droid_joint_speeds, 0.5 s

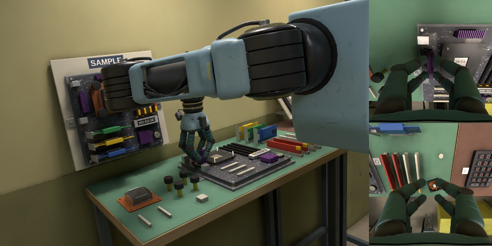R joints 100 82 -96 123 -87 92 -49, 385 -326 126, 0 0 -100, 0 -100 0, 16, tips 19 -16 131, 19 16 131, -19 16 131, -19 -17 131. L joints 85 32 -93 96 -95 85 -25, 476 94 54, 0 0 -100, 0 -100 0, 7, tips 19 12 130, 19 -12 131, -19 -12 131, -19 12 131. Torso joints 687. Base. Camera -227 592 350, 82 -54 -22, -57 -82 -11

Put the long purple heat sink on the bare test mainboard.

[0.00, 0.00, 0.00, 0.00, 0.00, 0.00, 0.00, 0.86, 0.000, 0.000, 0.000, 0.000, 0.000, 0.000, 0.000, 0.000, 0.000, 0.000, 0.000, 0.000, -0.01, 0.00, -0.01, 0.01, -0.03, -0.02, 0.01, 1.00, 0.000, -0.028, -0.025, 0.000, 0.033, -0.048, 0.000, 0.031, -0.047, 0.000, -0.033, -0.048, 0.000, 0.000, 0.000, 0.000]
